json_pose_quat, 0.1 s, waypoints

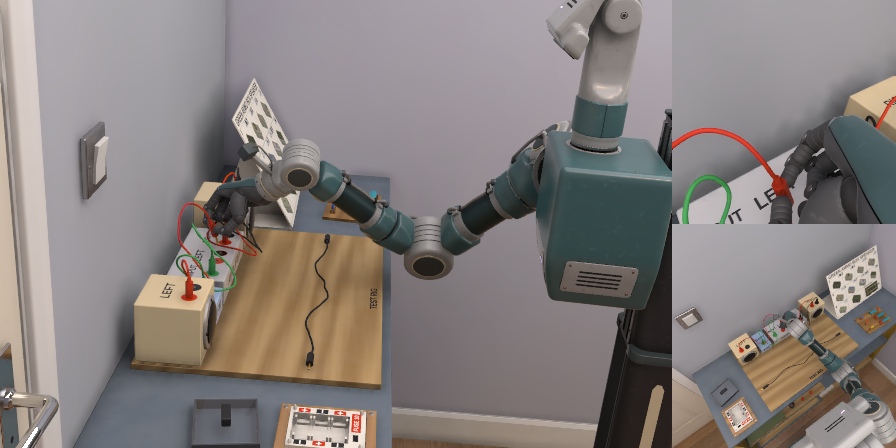R 680 -173 116, 42 34 -84, 67 -74 3, 2, tips 17 34 106, 19 57 108, 7 45 63, -10 42 56, -22 41 51. Base. Camera 296 1306 776, 10 -92 -38, -99 -13 6
{"arm": {"position": [0.680, -0.173, 0.116], "rotation": [0.086, -0.894, -0.350, -0.268], "gripper": 0.002, "thumb": [0.017, 0.034, 0.106], "index": [0.019, 0.057, 0.108], "middle": [0.007, 0.045, 0.063], "ring": [-0.010, 0.042, 0.056], "little": [-0.022, 0.041, 0.051]}, "base": [0.000, 0.000, 0.000]}

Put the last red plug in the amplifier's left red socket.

{"arm": {"position": [0.683, -0.166, 0.101], "rotation": [0.117, -0.881, -0.325, -0.324], "gripper": 0.000, "thumb": [0.018, 0.039, 0.104], "index": [0.020, 0.052, 0.106], "ring": [-0.011, 0.043, 0.056], "little": [-0.021, 0.040, 0.052]}, "base": [0.000, 0.000, -0.001]}
